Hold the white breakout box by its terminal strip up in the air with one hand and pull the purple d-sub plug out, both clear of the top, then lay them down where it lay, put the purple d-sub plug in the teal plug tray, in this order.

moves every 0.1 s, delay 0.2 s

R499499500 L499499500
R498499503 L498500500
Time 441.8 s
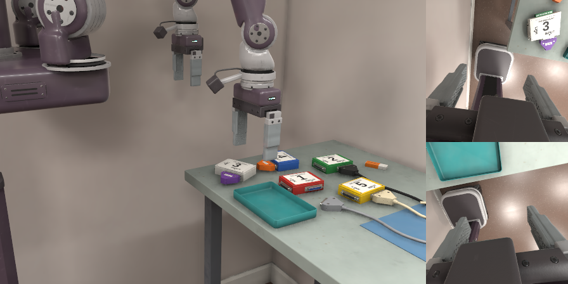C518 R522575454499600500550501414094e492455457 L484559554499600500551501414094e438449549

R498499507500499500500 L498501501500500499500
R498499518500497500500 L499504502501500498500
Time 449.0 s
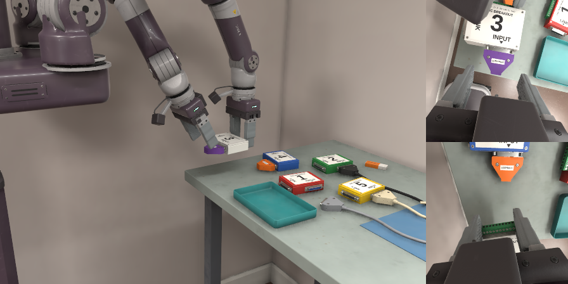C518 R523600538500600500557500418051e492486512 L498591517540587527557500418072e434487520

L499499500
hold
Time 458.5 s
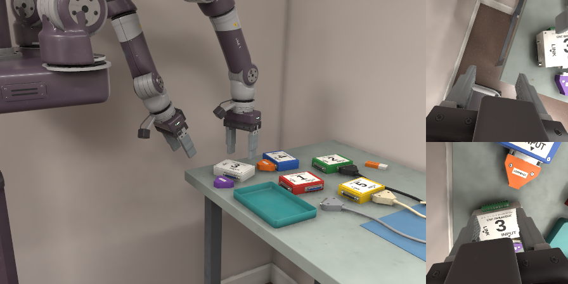C518 R522607535500600501579500438063e493492512 L483608544538588530564499423066e431495533

R477500457500511500500
R481499466499509500500
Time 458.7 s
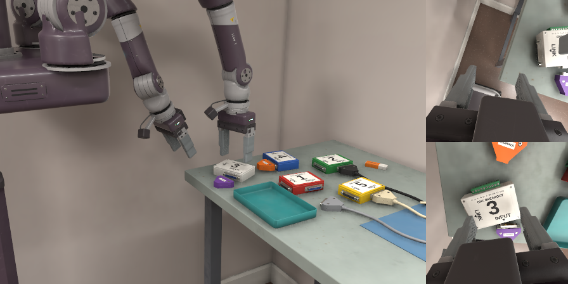C518 R517607526500600500573500432072e493487509 L483608544538588530564499423066e431495533

R488499479499505500500
R494500490499502501500
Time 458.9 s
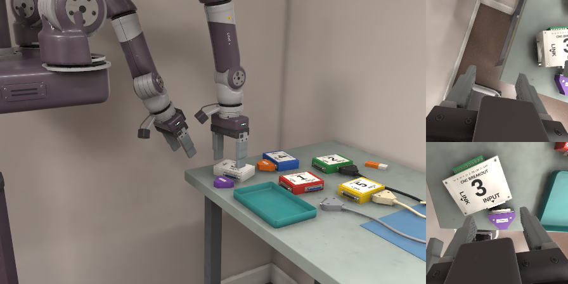C518 R512607517501600501568500426072e493484505 L483607544538588530564499423066e431495533

R497500497499501501500
R499499500
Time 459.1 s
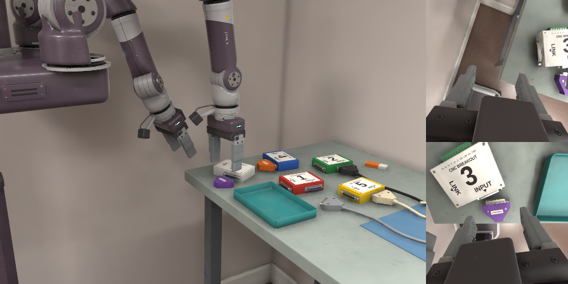C518 R510607513501600500565500424072e494482503 L483607544538588530564499423066e431495533

hold
hold
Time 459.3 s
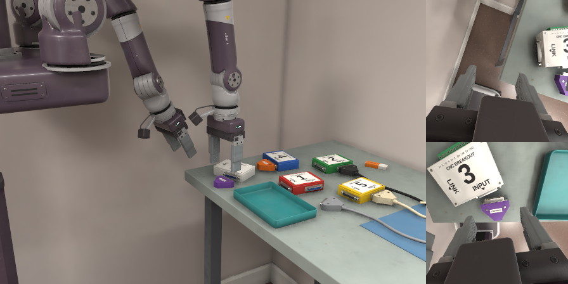C518 R510607513500600500565500424072e494482502 L483608544538588530564499423066e431495533

R499503501
R499508502500501500500
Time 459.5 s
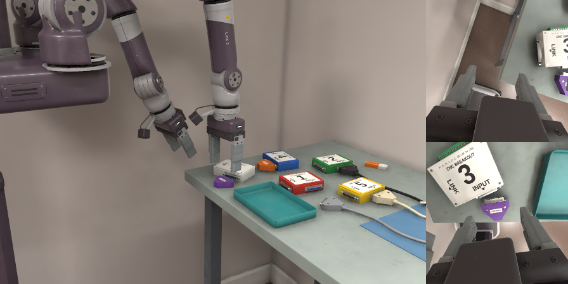C518 R510607513500600500565500424072e494482502 L483607544538588530564499423066e431495533

R499516502
R499522502
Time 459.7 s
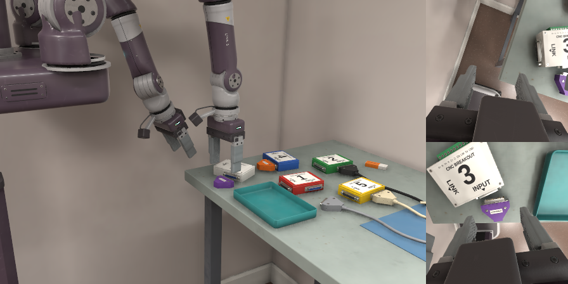C518 R510608513500600500565500424072e494483502 L483607544538588530564499423066e431495533

R499521501
R499517500501501499500
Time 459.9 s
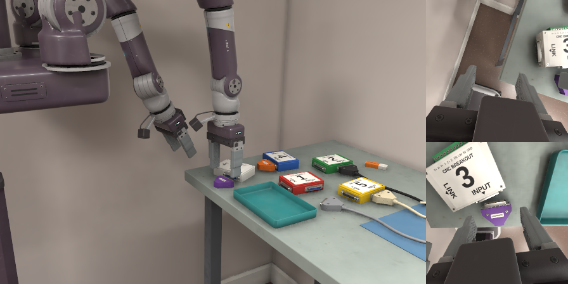C518 R510612513500600499564500423072e495486503 L483607544538588530564499423066e431495533

R499511499
R499505500
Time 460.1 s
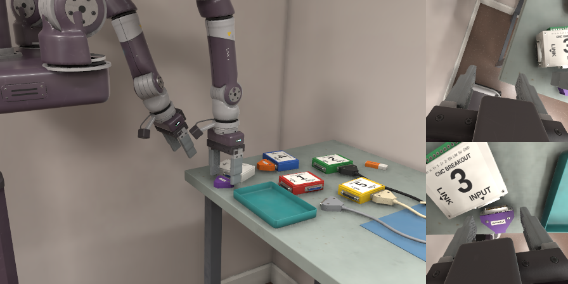C518 R510617514500600499564500423072e495491504 L483607544538588530564499423066e431495533

hold
R499499500
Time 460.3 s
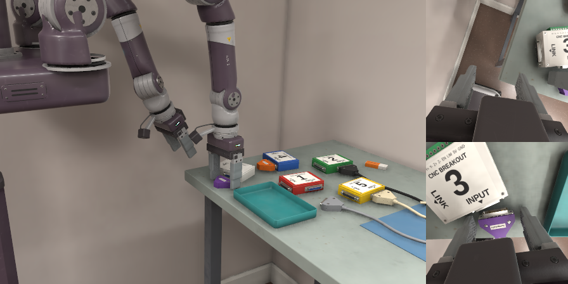C518 R510619514500600500563500423072e496494504 L483607544538588530564499423066e431495533

R499499500500500500468
hold
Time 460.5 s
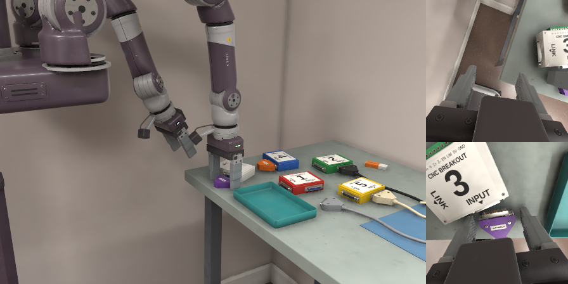C518 R510620514500600500564500423072e496494504 L483607544538588530564499423066e431495533

hold
hold
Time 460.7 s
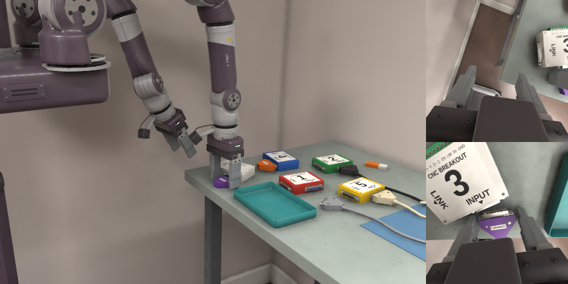C518 R510620514500600500564500423054e496494504 L483607544538588530564499423066e431495533

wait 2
R499493500
R499486499
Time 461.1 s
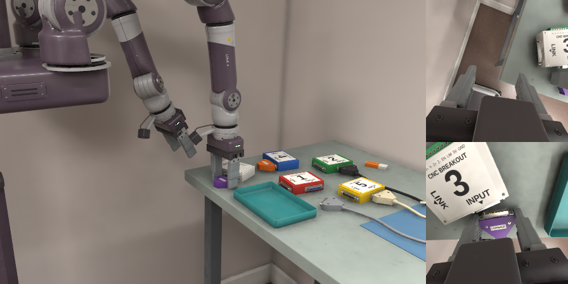C518 R510620514500600500564500423054e496494504 L483607544538588530564499423066e431495533

R500477498
R503472496e501475496 Le500500500
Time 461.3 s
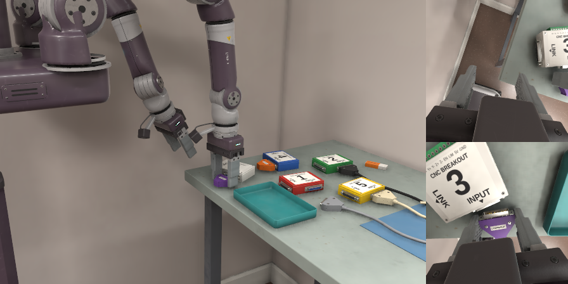C518 R510618514500600500564500423054e496493504 L483608544538588530564499423066e431495533

R511478487
R520489476
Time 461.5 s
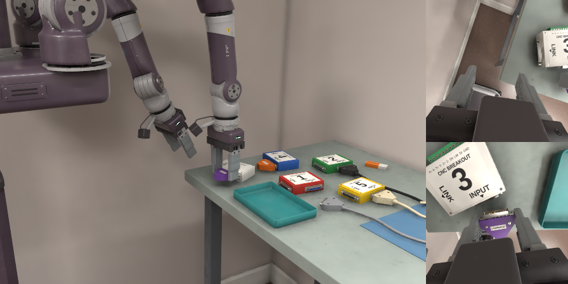C518 R511612513501600501564500423054e495489503 L483607544538588530564499423066e431495533

R528496467499500500500
R533498462
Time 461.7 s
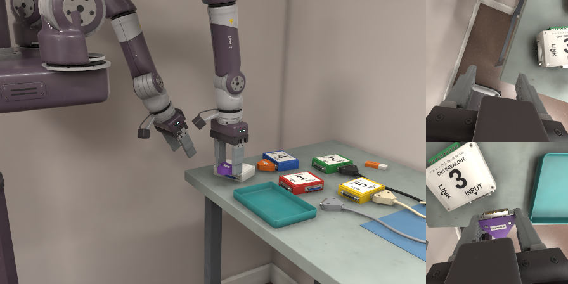C518 R514608510500600501564500423054e497484501 L483607544538588530564499423066e431495533

R534499460
R533499461
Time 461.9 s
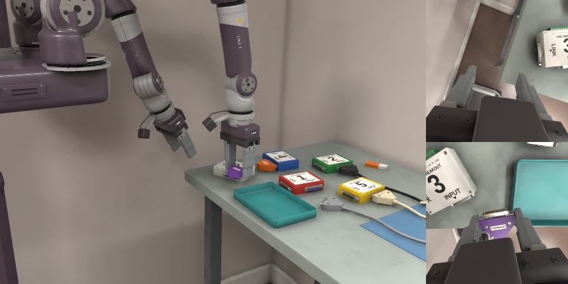C518 R521608502500600500564500423054e500484495 L483608544538588530564499423066e431495533

R528499467
R520499475
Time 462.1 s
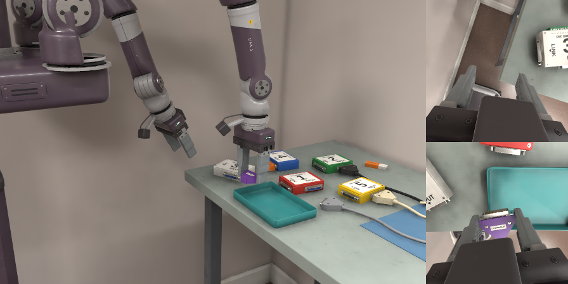C518 R528608493500600501564501423054e504485487 L483608544538588530564499423066e431495533

R511498485
R504498494
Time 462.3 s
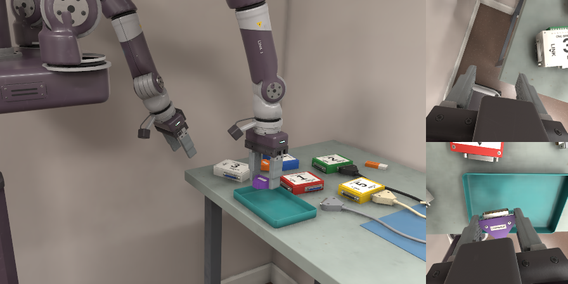C518 R534608487500600501564501423054e507486481 L483607544538588530564499423066e431495533

hold
R499499501
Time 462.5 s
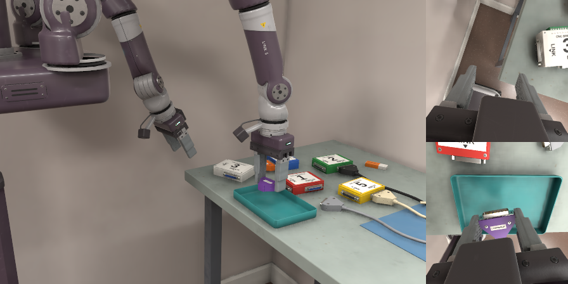C518 R536608484500600500564500423054e508487478 L483607544538588530564499423066e431495533

hold
hold
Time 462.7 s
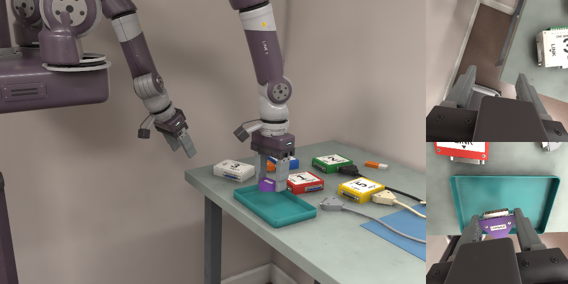C518 R536608484500600500564500423054e508487478 L483607544538588530564499423066e431495533

R499502500
R499507500
R499515500
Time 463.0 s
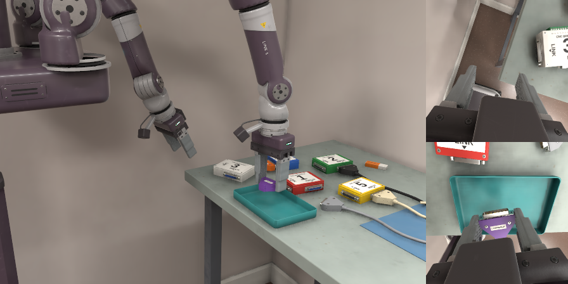C518 R536608484500600500564500423054e508487478 L483607544538588530564499423066e431495533

R498520501 L499499500
R499518501
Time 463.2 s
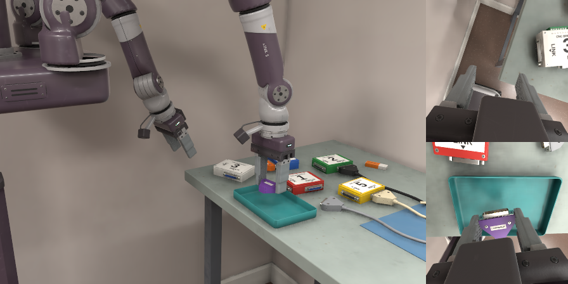C518 R537610484500600500564500423054e508488478 L483607544538588530564499423066e431495533

R499512500
R498506500
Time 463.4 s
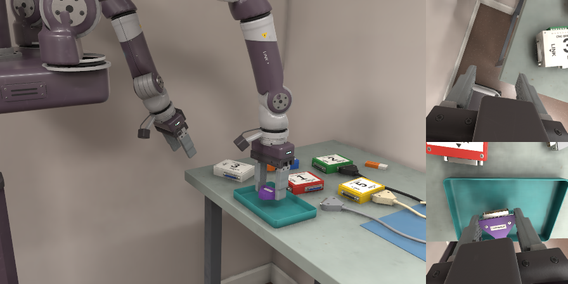C518 R536614484500600500564500423054e509493479 L483607544538588530564499423066e431495533

R498502500500500500514
R499500501
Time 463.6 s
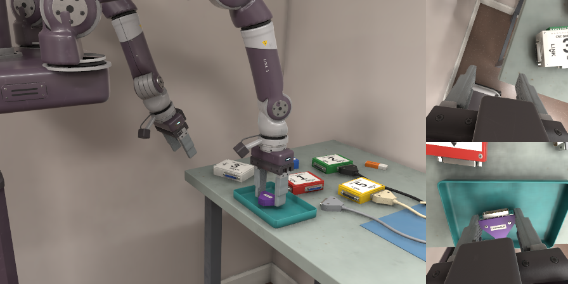C518 R536618484500600500564500423054e509496479 L483607544538588530564499423066e431495533

hold
R499499500
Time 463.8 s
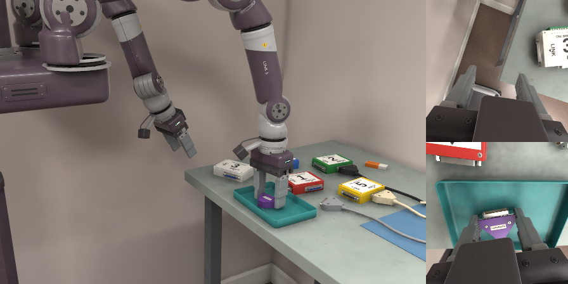C518 R536618484500600500564500423068e510497479 L483607544538588530564499423066e431495533

hold
hold
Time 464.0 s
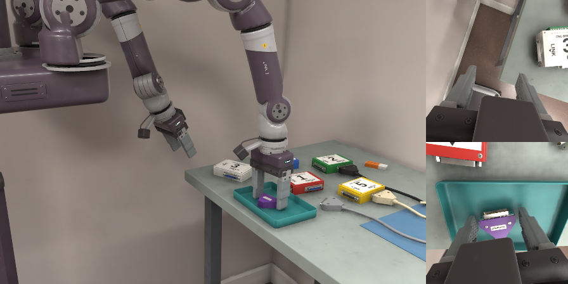C518 R536619484500600500564500423068e510497479 L483607544538588530564499423066e431495533

hold
R499495501
R499489500
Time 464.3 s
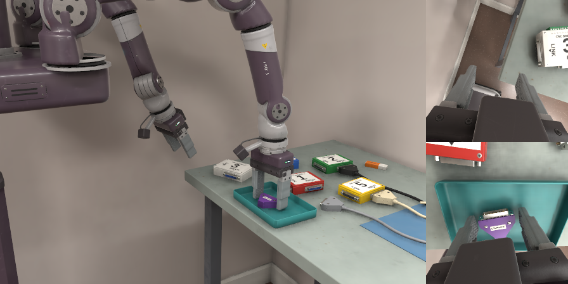C518 R536619484500600500564500423068e510497479 L483607544538588530564499423066e431495533

R498477500
R498465500
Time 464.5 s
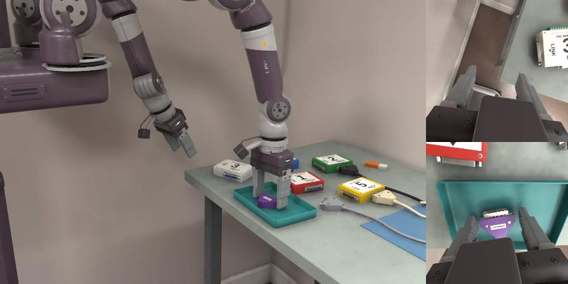C518 R536617484500600500564500423068e509496479 L483607544538588530564499423066e431495533

R499460500
R499462500
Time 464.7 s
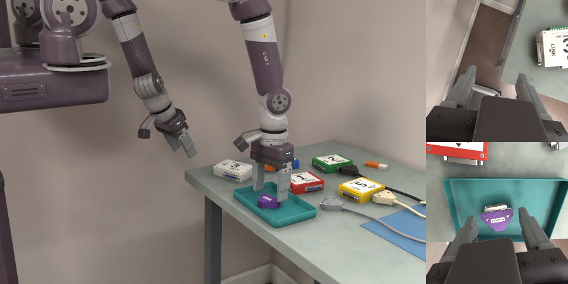C518 R536611484500600500564500423068e509492478 L483607544537588530564499423066e431495533

R499473500
R499485501
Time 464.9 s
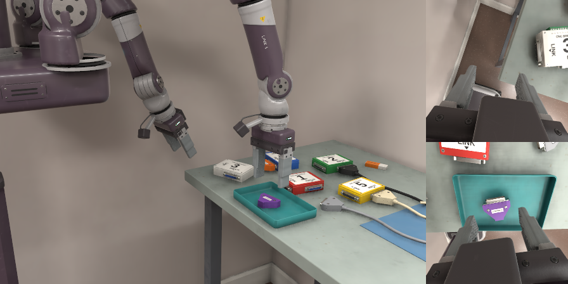C518 R536603484501600500564500423068e507484478 L483607544538588530564499423066e431495533

R499494501
hold
